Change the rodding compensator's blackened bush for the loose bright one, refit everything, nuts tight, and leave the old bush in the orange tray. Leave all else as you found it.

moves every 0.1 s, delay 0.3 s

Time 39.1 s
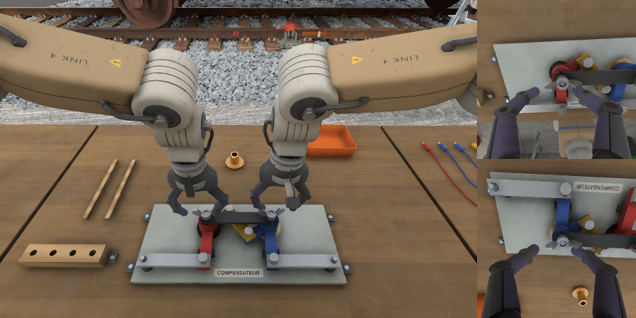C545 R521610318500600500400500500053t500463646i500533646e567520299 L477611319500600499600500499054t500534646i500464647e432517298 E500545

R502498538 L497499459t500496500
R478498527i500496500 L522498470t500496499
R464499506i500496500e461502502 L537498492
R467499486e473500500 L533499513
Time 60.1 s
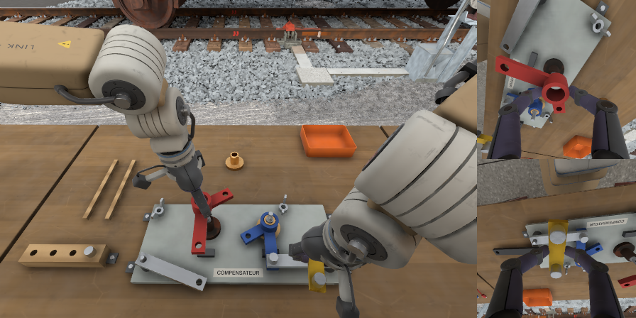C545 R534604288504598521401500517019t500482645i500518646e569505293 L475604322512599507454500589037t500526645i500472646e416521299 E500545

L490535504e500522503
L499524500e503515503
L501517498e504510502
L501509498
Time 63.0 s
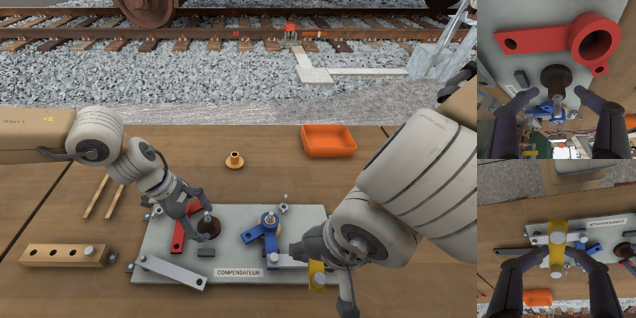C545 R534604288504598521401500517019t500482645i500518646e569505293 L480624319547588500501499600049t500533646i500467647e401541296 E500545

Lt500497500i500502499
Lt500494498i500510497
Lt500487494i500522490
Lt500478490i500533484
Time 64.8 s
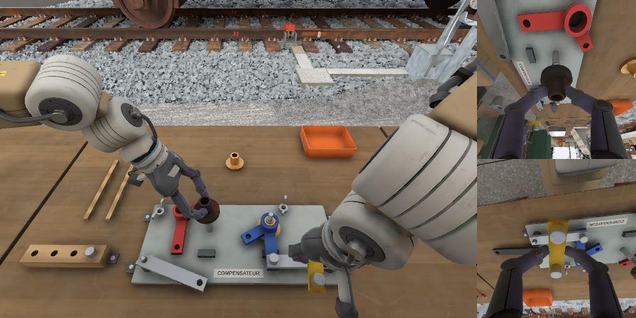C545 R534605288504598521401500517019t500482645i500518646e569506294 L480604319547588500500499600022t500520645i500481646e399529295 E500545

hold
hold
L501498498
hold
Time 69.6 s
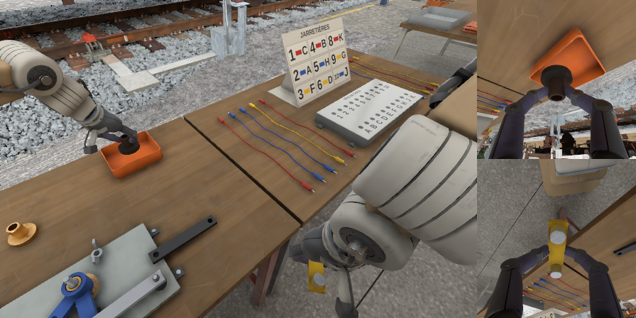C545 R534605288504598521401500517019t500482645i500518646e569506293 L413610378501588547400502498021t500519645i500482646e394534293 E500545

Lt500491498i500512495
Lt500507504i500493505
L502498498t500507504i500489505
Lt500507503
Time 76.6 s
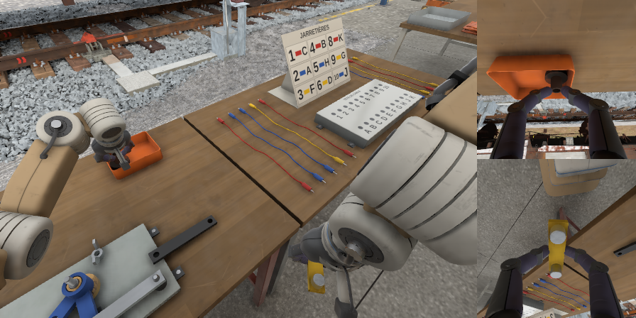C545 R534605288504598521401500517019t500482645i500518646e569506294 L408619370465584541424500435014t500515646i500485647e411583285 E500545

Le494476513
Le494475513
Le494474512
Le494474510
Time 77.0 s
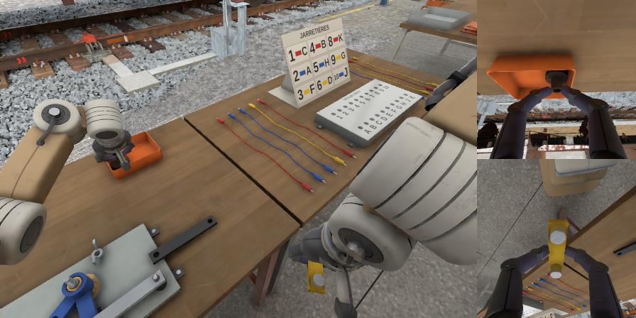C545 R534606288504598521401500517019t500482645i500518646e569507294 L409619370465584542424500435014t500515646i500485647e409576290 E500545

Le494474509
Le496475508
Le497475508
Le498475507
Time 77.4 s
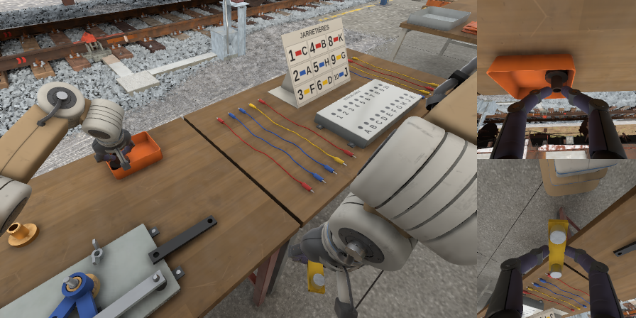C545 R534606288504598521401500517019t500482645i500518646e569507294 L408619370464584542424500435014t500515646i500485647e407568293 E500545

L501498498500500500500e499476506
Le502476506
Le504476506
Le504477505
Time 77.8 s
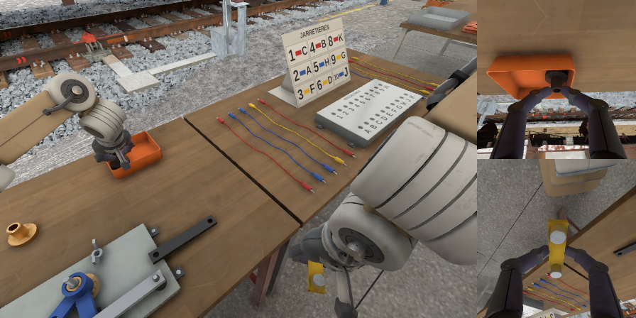C545 R534605288504598521401500517019t500482645i500518646e569506294 L408619370465584542424500435014t500515646i500485647e404556296 E500545

Le507477505
Le509477505
hold
L500498497
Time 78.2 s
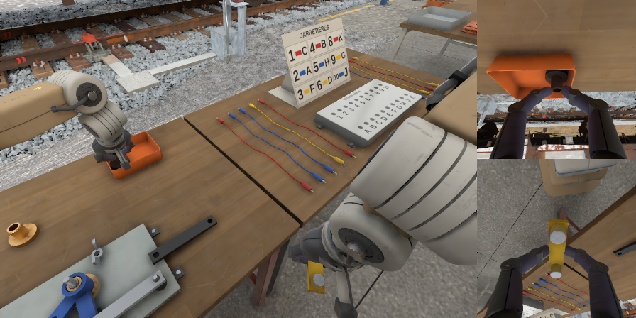C545 R534606288504598521401500517019t500482645i500518646e569506294 L409619370465584542424500435014t500515646i500485647e405546298 E500545

hold
hold
L499499497t500501500i500499500
L493498489t500513500i500487500
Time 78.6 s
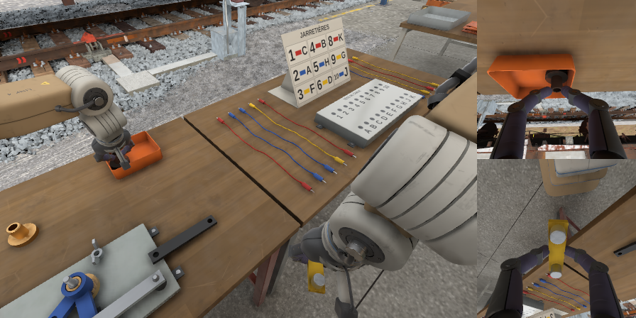C545 R534605288504598521401500517019t500482645i500518646e569506294 L408618370465584542424500435014t500515646i500485647e406542298 E500545

L484498479499500499500t500516500i500484500e477496491
L471498464498501499500t500513500e458495481
L461498452498501499500i500493500e447495471
L454498445498501498500
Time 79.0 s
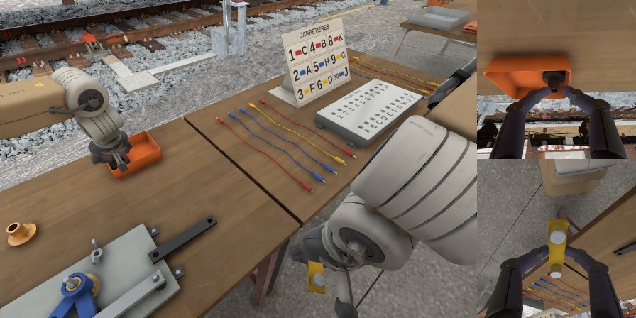C545 R534605288504598521401500517019t500482645i500518646e569506293 L405618366465584541424500435032t500525646i500477647e400541296 E500545

L453499444498501498500
L453498443497501498500
L455498444497501499500
L455498445497502499500
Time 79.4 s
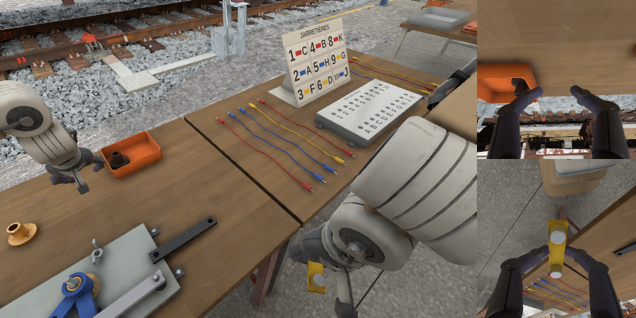C545 R534605288504598521401500517019t500482645i500518646e569506294 L388618345468586540423501437044t500531646i500470647e377540280 E500545

L456499447
L465504458498501499500
L477508471
L490506485
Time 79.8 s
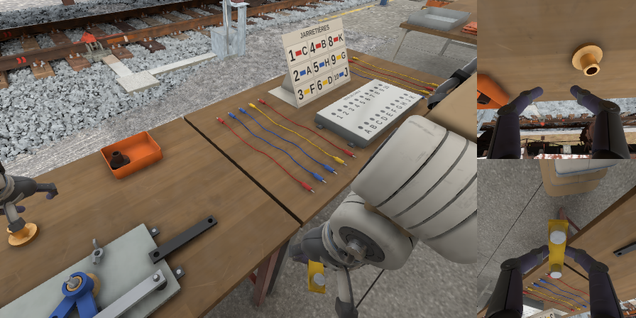C545 R534605288504598521401500517019t500482645i500518646e570506294 L369618323470588538421500438044t500531646i500470647e361541254 E500545

L498501495
hold
hold
L501498499
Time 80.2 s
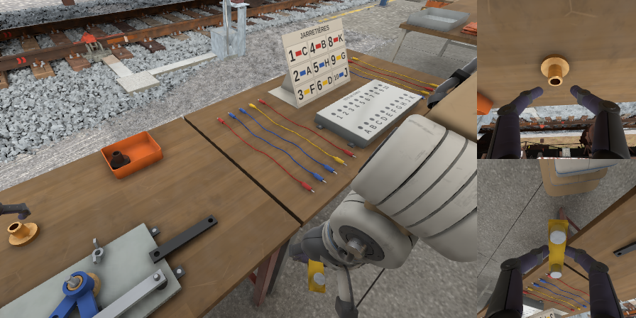C545 R534605289504598521401500517019t500482645i500518646e570507294 L363621315471588537421500439044t500531646i500470647e358542245 E500545

L501499499
L501506500
L501513500
L501516500500500499500
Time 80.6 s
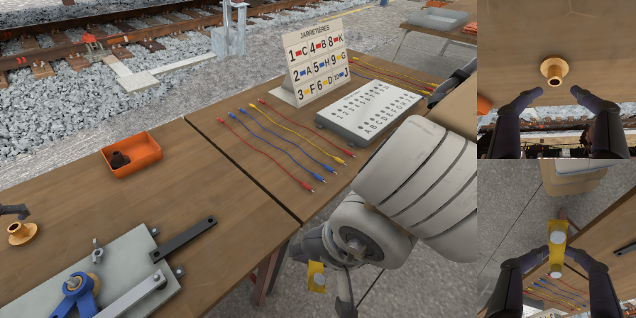C545 R534605289504598521401500517019t500482645i500518646e570507294 L363621315471588537421500439044t500531646i500470647e358542245 E500545

L501515499
L501509498
L501502499
hold
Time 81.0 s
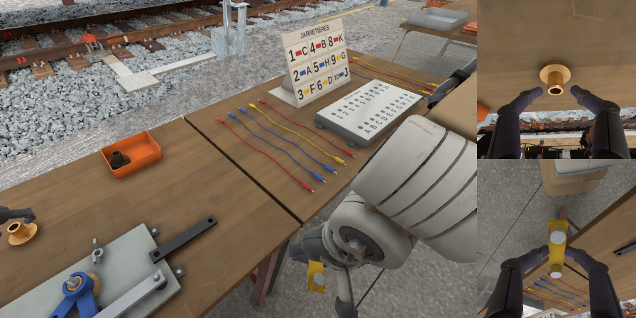C545 R534605289504598521401500517019t500482645i500518646e570507294 L363628316472589536421500438044t500531646i500470647e359543246 E500545

L501498499
Lt500494500i500506500
Lt500488500i500512500
Lt500488500i500512500
Lt500494500i500506500
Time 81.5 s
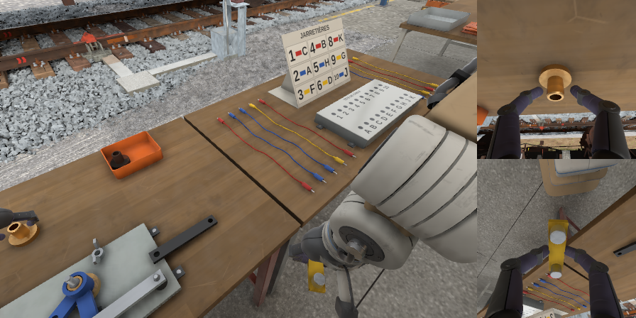C545 R534605289504598521401500517019t500482645i500518646e570507294 L362629316472589537421500439043t500530646i500471647e358543246 E500545

Lt500495498i500509497
Lt500487494i500521491
Lt500479490i500532484
Lt500479490i500532484
L501496499t500477490i500533483
L502490499t500478490
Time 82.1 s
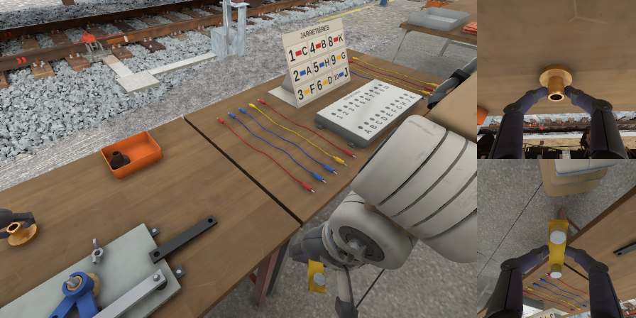C545 R534605288504598521401500517019t500482645i500518646e570507294 L362629315472589537421500439023t500520646i500480647e358543246 E500545

L503480499500501501500
L511464500500505501500
L522452500500511500500
L539448499500521500500
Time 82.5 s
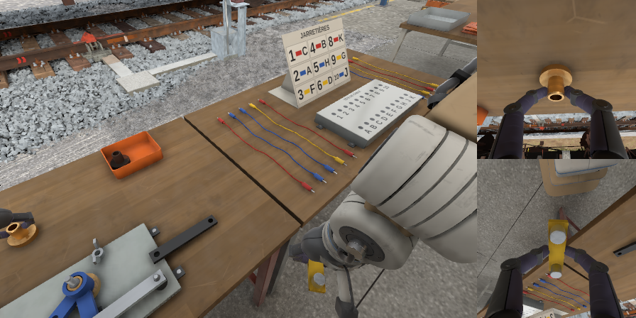C545 R534605288504598521401500517019t500482645i500518646e570506294 L363627315472589537421500439022t500518645i500480646e359543246 E500545

L553453499500529500500
L561469500500534500500
L563485501500535500500e504493513
L565493501500536500500e506493517
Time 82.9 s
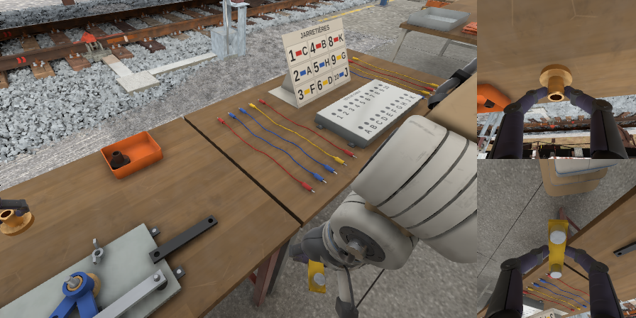C545 R534605288504598521401500517019t500482645i500518646e570506294 L371612316478588541412500452022t500518645i500480646e358540244 E500545

L565496501500537500500e507494522
L567497501500537500500
L566497501500536499500
L567497501499537499500
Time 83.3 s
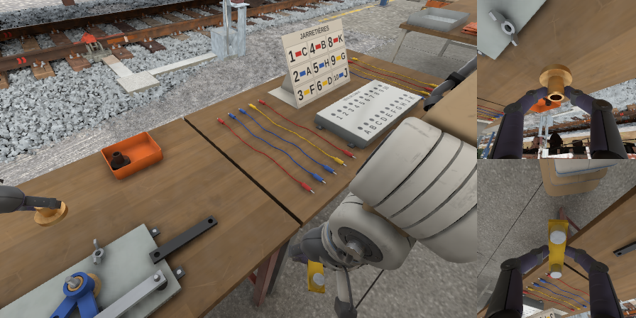C545 R534606289504598521401500517019t500482645i500518646e570507294 L400604317502588547400499506022t500518645i500480646e360537251 E500545

L566497502499537499500
L566497502500536499500e524497540
L565497502501536499500e529497540
L565497502500536500500e536498543
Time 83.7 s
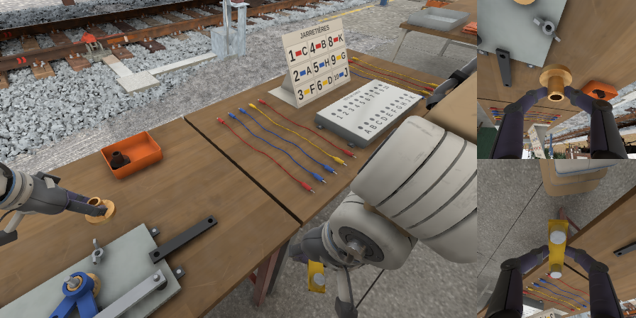C545 R534605288504598521401500517019t500482645i500518646e570507294 L428604317525589538417500556022t500518645i500480646e367536266 E500545

L564498502500535500500e542498542
L564497503500534499500e546496539
L560497502500532499500
L546497501501525499500
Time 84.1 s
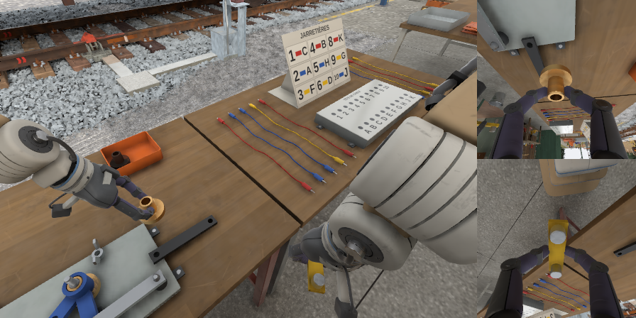C545 R534605288504598521401500517019t500482645i500518646e569506294 L452604318540589523450500587022t500518645i500480646e377534280 E500545

L532497500501517499500
L515498500501508500500
hold
hold
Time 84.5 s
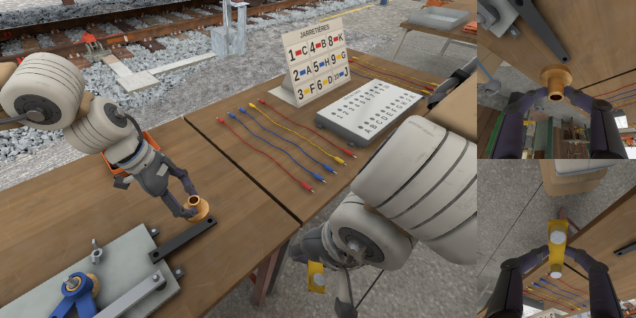C545 R534605288504598521401500517019t500482645i500518646e569506293 L477604319546589502496500600022t500518645i500480646e398533295 E500545

hold
hold
B499503506
B498508518
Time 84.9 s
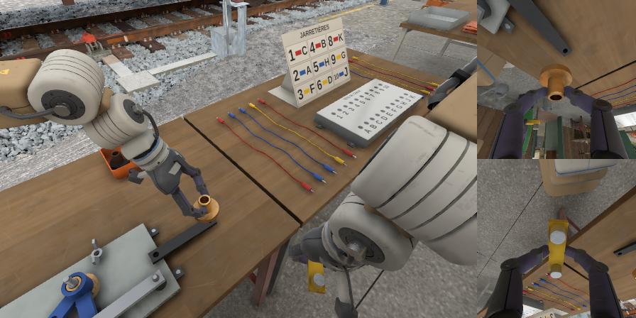C545 R534605288504598521401500517019t500482645i500518646e569506294 L480604319546589500500500600022t500518645i500480646e399533295 E500545

B496513531
B494518543
B492522553
B491526562
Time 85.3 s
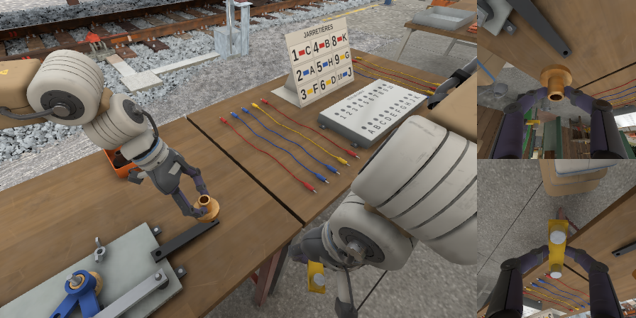C545 R533605288503598521401500517019t500482645i500518646e566506294 L479604319546589500500500600022t500518645i500480646e396533293 E500545

B490529569
B489532575
B488533578
B488533580
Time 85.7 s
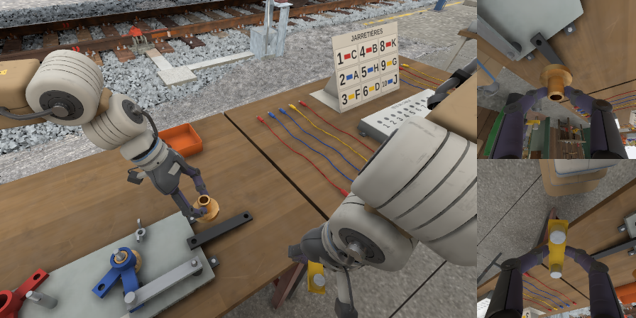C545 R534605288503598521401500517019t500482645i500518646e565506295 L480604319546589500500500600022t500518645i500480646e395533292 E500545

B488532577
B489531573
B490529568
B491525560
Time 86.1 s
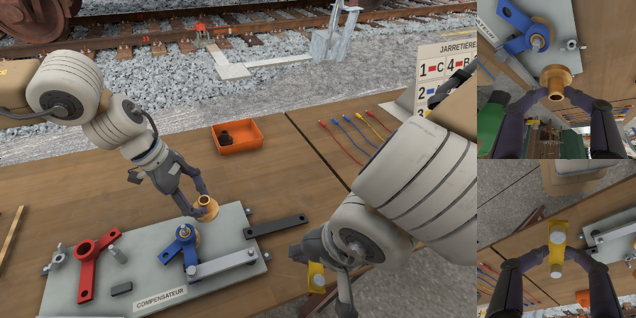C545 R534605288504598521401500517019t500482645i500518646e566506295 L480604319546589500500500600021t500518645i500480646e396533292 E500545

B493520549
B495516538
B496511526
B498506513
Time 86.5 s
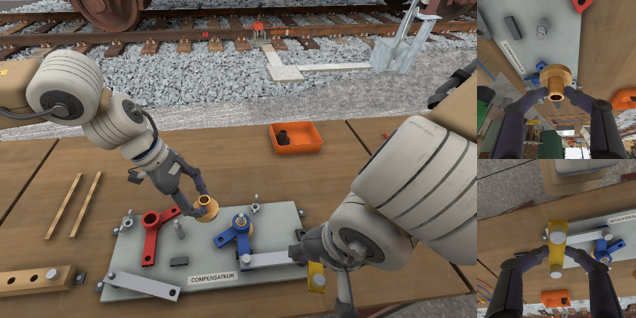C545 R534605288504598521401500517019t500482645i500518646e570506294 L480604319546589500500500600021t500518645i500480646e400533295 E500545

hold
hold
L500497499 B500500500
hold
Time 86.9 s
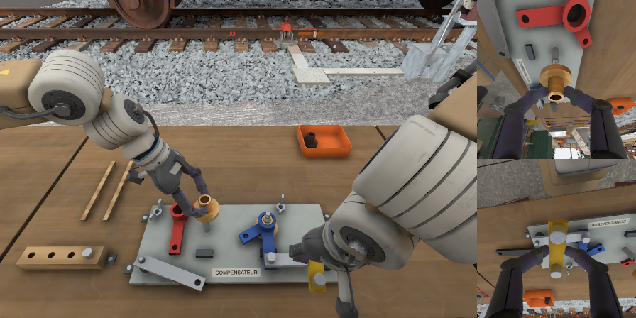C545 R534605288504598521401500517019t500482645i500518646e570506294 L480604319546589500500500600021t500518645i500480646e400533296 E500545

hold
hold
hold
L499500500500500499500
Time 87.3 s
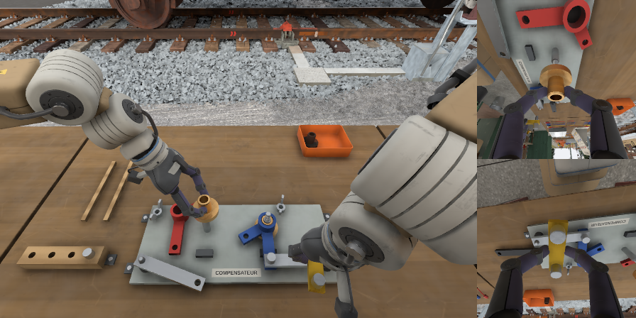C545 R534605288504598521401500517019t500482645i500518646e569506294 L480604319546589500500500600021t500518645i500480646e399533295 E500545

L496503500499499497500
L496510500
L499516499
L501517499
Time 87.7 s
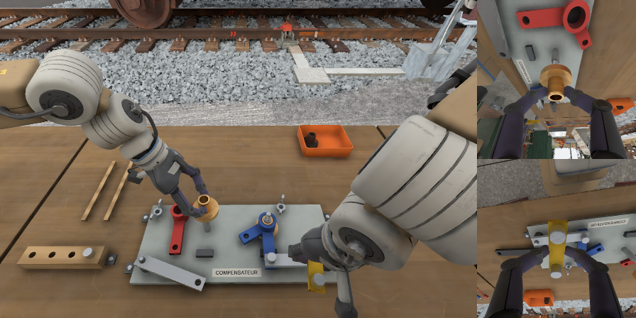C545 R534605288504598521401500517019t500482645i500518646e569506294 L479604319547588500500500600021t500518645i500480646e397534295 E500545

L501513499
L500508499
L500506499
L500503497
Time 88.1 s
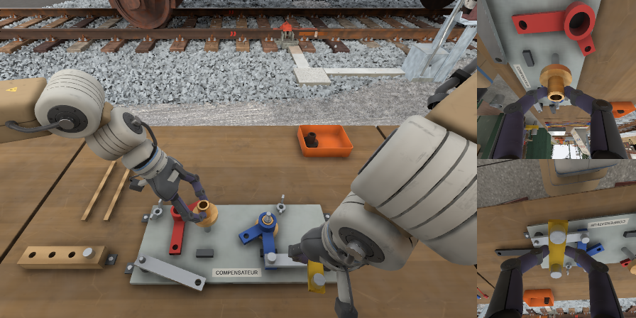C545 R534605288504598521401500517019t500482645i500518646e569506294 L479611320548587500499501600021t500518645i500480646e397539295 E500545

L500501496
L500503497
L500504499
hold
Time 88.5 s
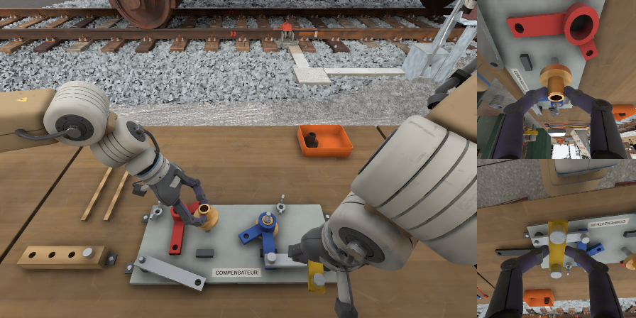C545 R534605288504598521401500517019t500482645i500518646e569506294 L479614320549587500499500600021t500519645i500480646e397540295 E500545

hold
hold
L500502499
L500508499
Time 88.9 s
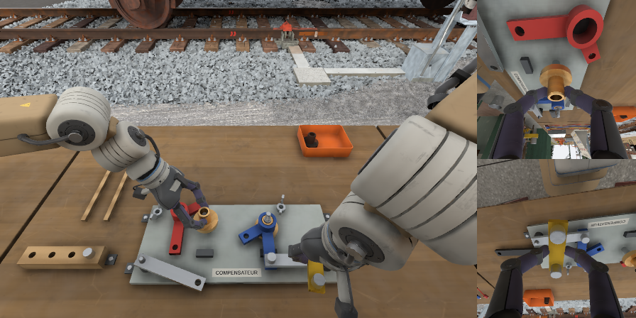C545 R534605288504598521401500517019t500482645i500518646e569506294 L478616319548588500499501600021t500519645i500480646e397541295 E500545

L500516499
L501520499
L501518499
L500511499
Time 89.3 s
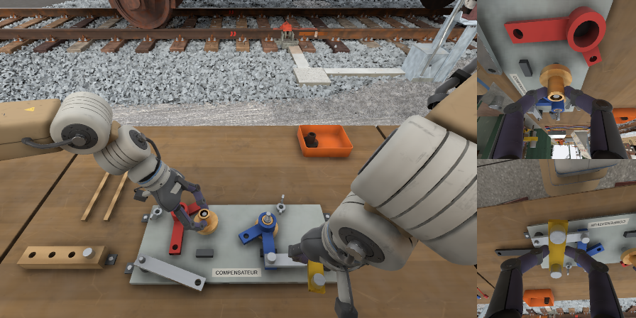C545 R534605288504598521401500517019t500482645i500518646e569506294 L478619319548588500499501600021t500519645i500480646e397542295 E500545

hold
L500499499
hold
hold
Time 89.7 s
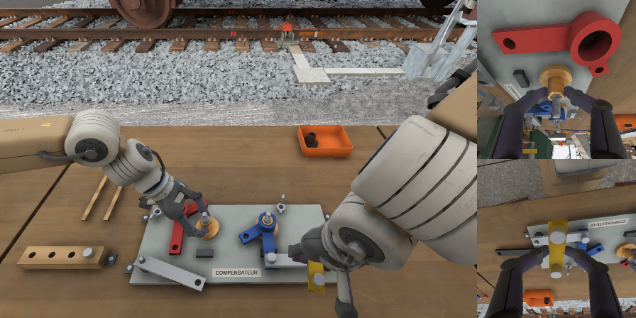C545 R534605288504598521401500517019t500482645i500518646e569506294 L478626319549587500499501600021t500518645i500480646e398547295 E500545

L500500499t500483493i500526489
L501499499t500494498i500509497
Lt500501500i500499500
L500497499t500503500i500497500
L496493501500497503500t500505500i500496500
L490488503500492506500t500518500i500483500
L482486508499485511500i500481500
L475486512498479516500i500485500
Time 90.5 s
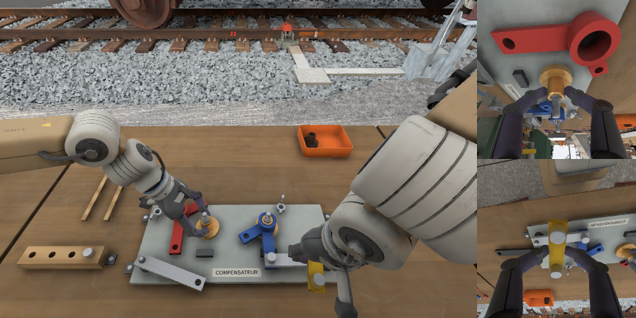C545 R534605288504598521401500517019t500482645i500518646e569506294 L478625320548588500499501600027t500521645i500477646e398546295 E500545

L471490515496476518500i500495500
L471495515495476518500t500501501i500501500
L477498511495481514500
L486498507496488509500
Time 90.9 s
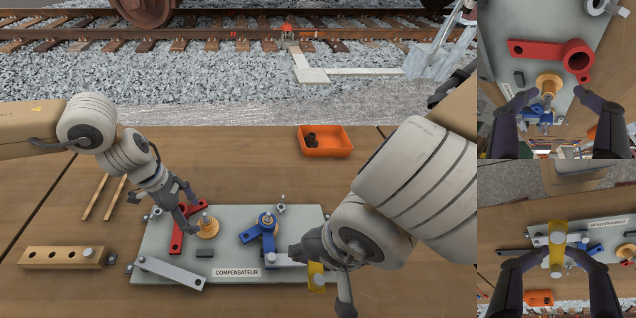C545 R534605288504598521401500517019t500482645i500518646e569506294 L469621324531595508475500597061t500538645i500460647e401539297 E500545

L493499503498494505500
hold
hold
hold
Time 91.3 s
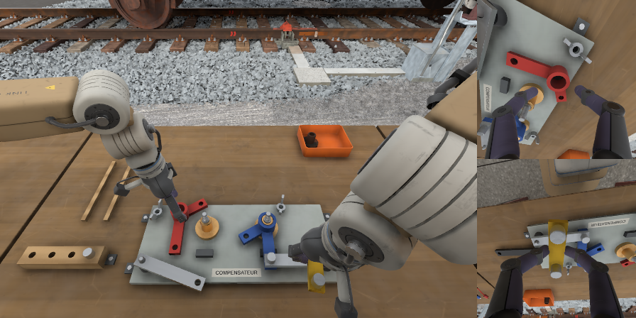C545 R534605288504598521401500517019t500482645i500518646e569506294 L460620329513599506453501588060t500538646i500462647e407536299 E500545

hold
hold
L500499499
hold
L500499499
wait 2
L501506498500499500500e502500502
L501513498500498500500e504505501
L502516498501497500500
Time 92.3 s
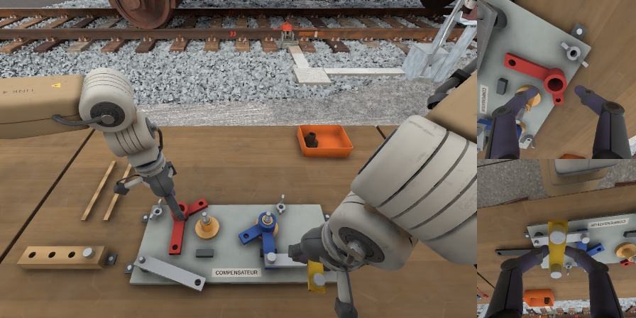C545 R534605288504598521401500517019t500482645i500518646e569506294 L460621329512599506453500588060t500538646i500462647e407536299 E500545

L502514499
L501510498500499500500
hold
hold
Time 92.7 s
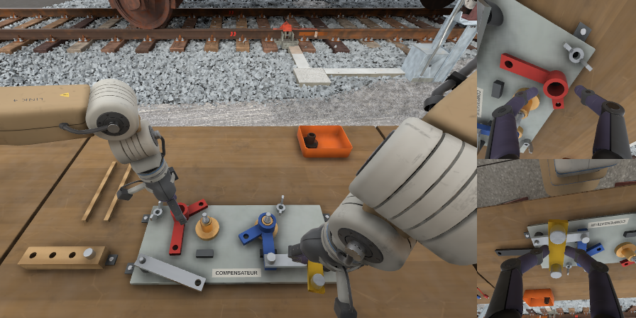C545 R534606288504598521401500517019t500482645i500518646e569507294 L460626329512599507450500587060t500538646i500462647e408539299 E500545

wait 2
Lt500494500i500506500
Lt500488500i500512500
Lt500488500i500512500
Li500512500
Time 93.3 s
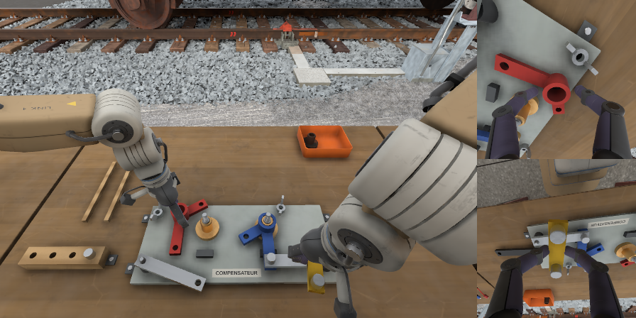C545 R534606288504598521401500517019t500482645i500518646e569507294 L460629329512599507450500586060t500538646i500462647e408541299 E500545

Lt500499500i500501500
Lt500490497i500513497
Lt500480493i500525491
Lt500473489i500535484
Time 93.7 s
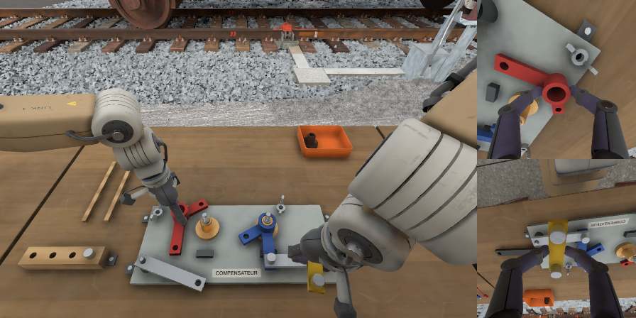C545 R534606288504598521401500517019t500482645i500518646e569507294 L460629329512599507450500586040t500528647i500472647e408541299 E500545

L500497499t500475490i500535485
L500491499t500475490i500536485
L500481499
L501467498e498477499
L503454497e500464497
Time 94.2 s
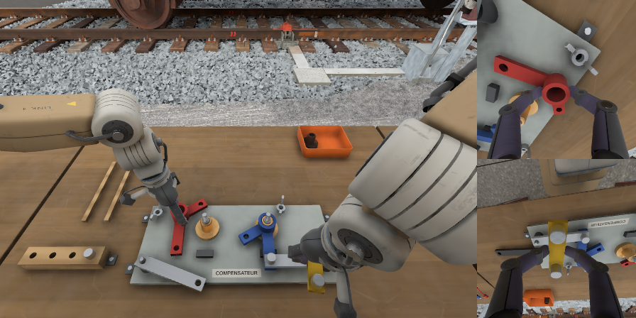C545 R534606288504598521401500517019t500482645i500518646e569507294 L460628329512599507450500586037t500526646i500472647e408540299 E500545

L511450493e507458496
L521452488500501500500e515462497
L535466481500502500500e527472500
L542481477499502500500e535481502
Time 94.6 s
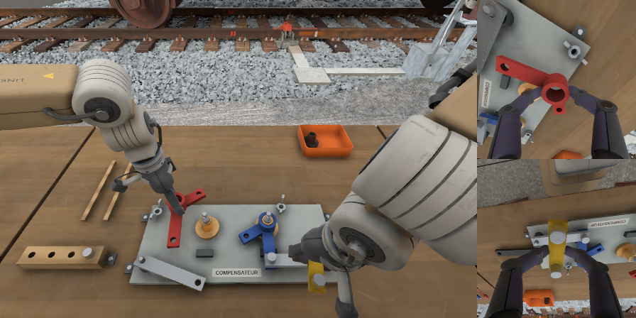C545 R534605288504598521401500517019t500482645i500518646e569506293 L462611328512599508449500586037t500526645i500472647e409526298 E500545

L535496480499502500500e530493503
L521506488e518503503
L509517494e509511504
L502522498
